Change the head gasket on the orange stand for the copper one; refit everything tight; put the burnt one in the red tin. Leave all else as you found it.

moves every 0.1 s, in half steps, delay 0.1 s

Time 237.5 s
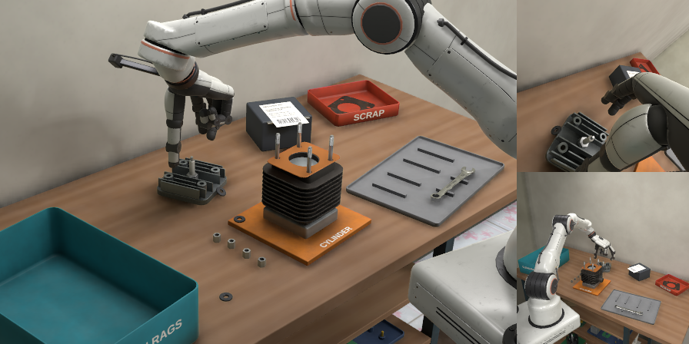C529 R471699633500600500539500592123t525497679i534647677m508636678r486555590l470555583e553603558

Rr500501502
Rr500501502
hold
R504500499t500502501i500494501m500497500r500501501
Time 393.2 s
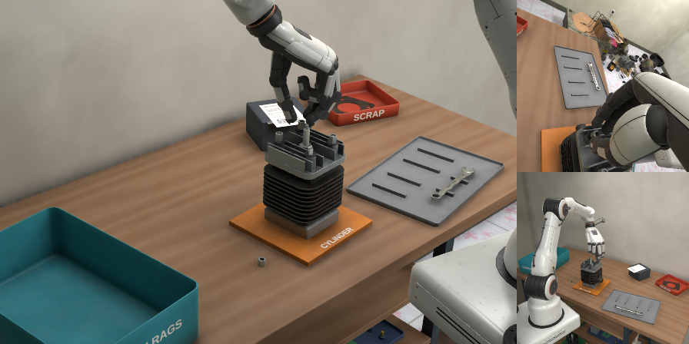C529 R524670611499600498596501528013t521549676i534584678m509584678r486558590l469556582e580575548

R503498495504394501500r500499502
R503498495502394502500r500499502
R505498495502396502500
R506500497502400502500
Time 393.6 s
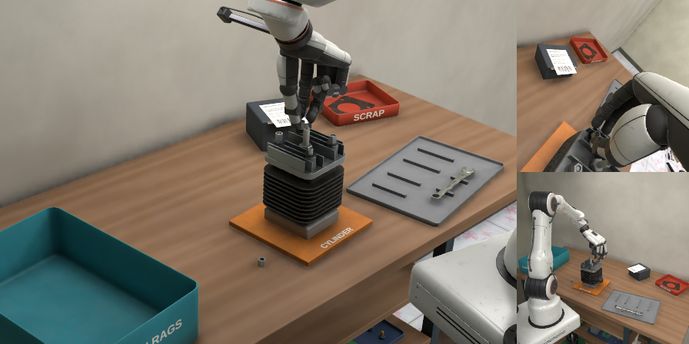C529 R524671610500600498539501592013t521549676i534584678m509584678r486557593l470556585e603564534

R506500499503406504500
R504498499503420504500
R504500499503434504500t500504501i500494500m500495500
R504508499503462504500
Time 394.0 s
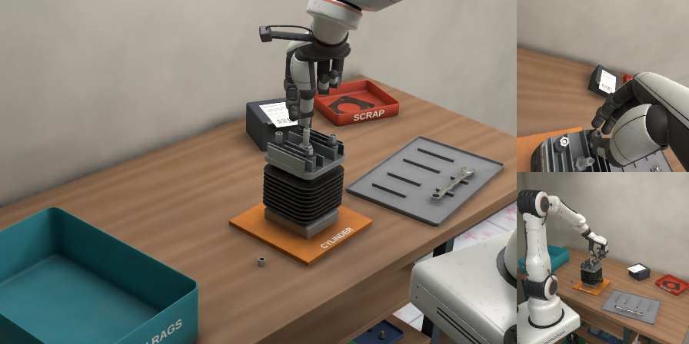C529 R525671610501600499480501598013t521549676i534584678m509584678r486557594l470556585e615562529

R502512500501482504500t500504500i500494500m500494500
R502508500500494502500t500506500i500499500m500494500
Rt500501499i500498499m500499499
Rt500505498i499497498m500498498r500500499l500500499
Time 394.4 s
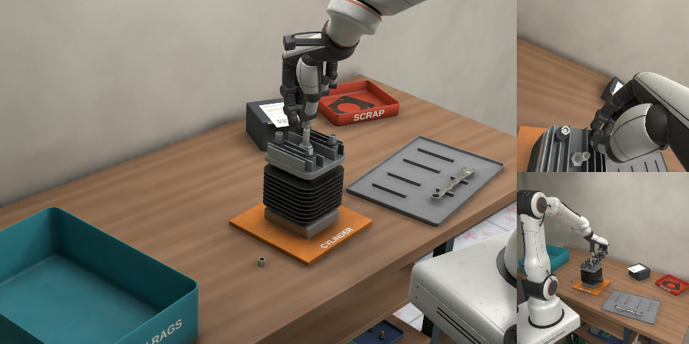C529 R525673610500600500462500592004t521553677i534579679m509578679r486557594l470556585e617562528

Rt501509496i499495498m499497497r500500496l500500496
Rt501509498l501501496
R502498500500502500500r500500496l501501496
R500498500500520500500t500507498m500497499r500500496l501501496
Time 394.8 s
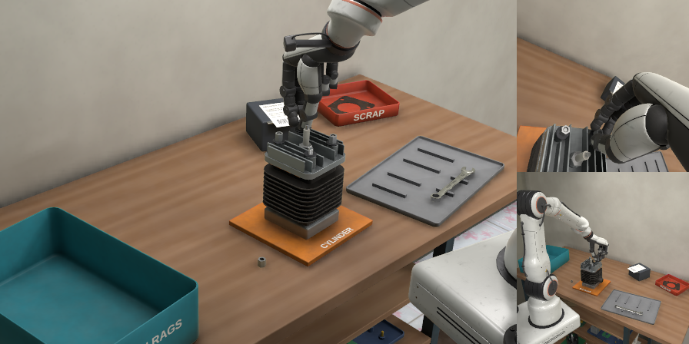C529 R525673610500600500462500592002t522555676i534578678m509578677r486557590l470556581e617562527

R500500500500542500500r500500496
R500500500500566500500t501508497r500501496l500501497
R498500500498586500500t501509497i499495499m500497499r499501496l500501497
R498500500498596498500t501510497i498494499m500496499r499501496l500501497
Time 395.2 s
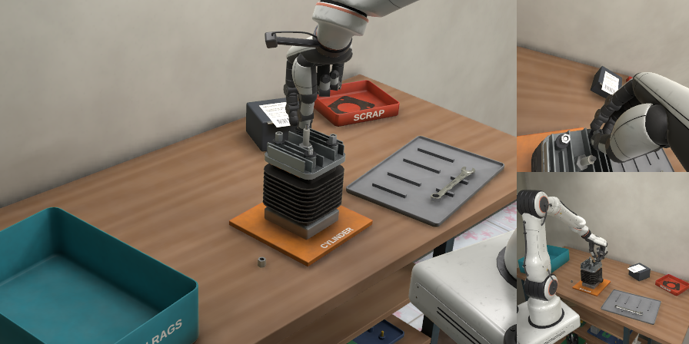C529 R525673610499600500491500600001t521555676i534578678m509578677r486557586l470557577e613562530

R498500500498600498500i498494498r499501496l500501497
R498502500497602496500l500501497
R500502502497602496500t501511497i499494498m500496498r500502498
R500502502498606498500
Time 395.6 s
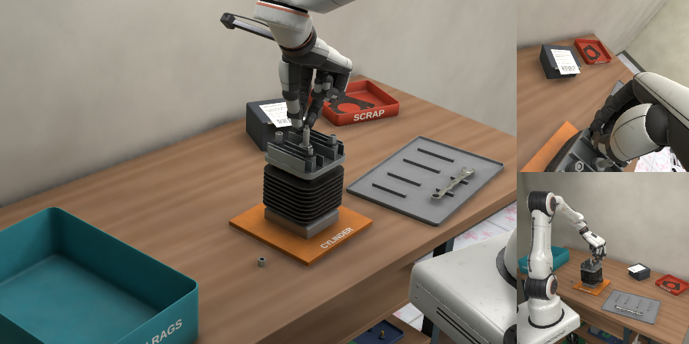C529 R524673610498600500560501580001t521555676i533577678m509577678r486558581l469559574e594567538

R502502502498606498500
R502502502496604499500r499502499
R502502502496606499500
R504502501496604501500
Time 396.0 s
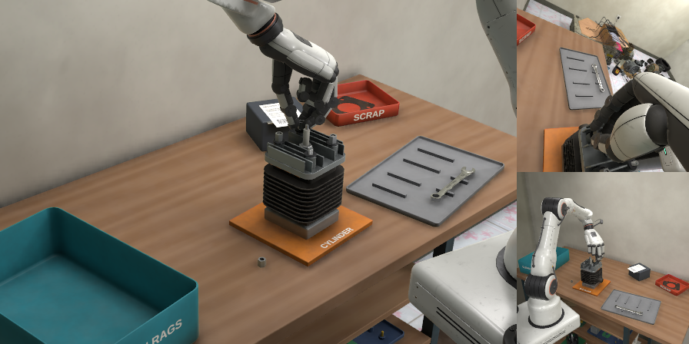C529 R524673611500600501600500503001t521555677i534577678m509577677r486560580l469559572e575580554

R504502501496604501500
R504502501496604503500
R504502501496608503500
R506502501496592503500t501505498i499498499m500499499
